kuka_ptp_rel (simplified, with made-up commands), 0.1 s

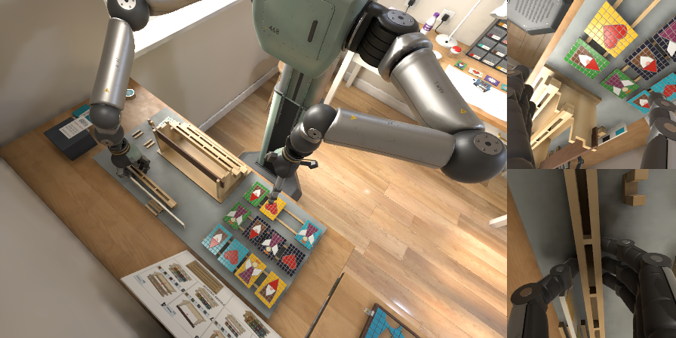R joints 86 23 -126 59 -56 16 -45, 622 -259 897, -4 0 -100, -100 4 4, 21, tips 0 -21 146, 23 17 147, 0 17 147, -23 18 148. L joints 90 54 -102 134 -71 -12 21, 394 178 1042, 9 -16 -98, 83 55 -1, 126, tips 0 76 145, 23 -74 147, 0 -74 147, -23 -74 147. Torso joints 884. Base. Camera 776 296 1742, -45 -23 -86, -60 79 11

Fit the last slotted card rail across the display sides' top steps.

R: GRIP(5.4)
R: SET_thumb({thumb_x 0.0, thumb_y 10.3, thumb_z -3.6})
R: SET_index({index_x 0.0, index_y -5.8, index_z -1.7})
R: SET_middle({middle_x 0.0, middle_y -5.7, middle_z -1.7})
R: SET_ring({ring_x 0.0, ring_y -5.1, ring_z -2.6})
